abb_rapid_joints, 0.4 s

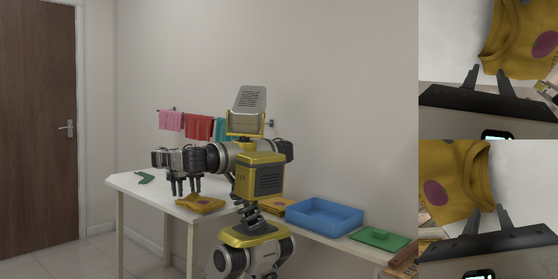R joints 81 3 -92 36 90 -90 -69, 558 -85 51, -17 -4 -99, 96 20 -17, 37. L joints 80 4 -89 46 90 -89 -37, 532 39 53, -17 -3 -98, -96 -20 17, 40. Torso joints 396. Base. Camera -1136 911 649, 83 -53 -16, -53 -85 4
T_ROB_R: MoveAbsJ [80.9,3.0,-92.1,36.0,90.1,-90.3,-68.6], vmax, fine, tool0;
T_ROB_R: g_MoveTo 37.3;
T_ROB_L: MoveAbsJ [79.7,4.1,-89.1,46.1,90.4,-89.0,-36.5], vmax, fine, tool0;
T_ROB_L: g_MoveTo 40.0;
Set_torso [396.2];
Set_base [0.0,0.0,0.0];

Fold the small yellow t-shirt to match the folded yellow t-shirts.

T_ROB_R: MoveAbsJ [86.7,15.6,-92.3,62.0,90.2,-87.8,-55.3], vmax, fine, tool0;
T_ROB_R: g_MoveTo 44.3;
T_ROB_L: MoveAbsJ [84.5,11.3,-88.4,65.7,87.3,-89.4,-23.9], vmax, fine, tool0;
T_ROB_L: g_MoveTo 44.0;
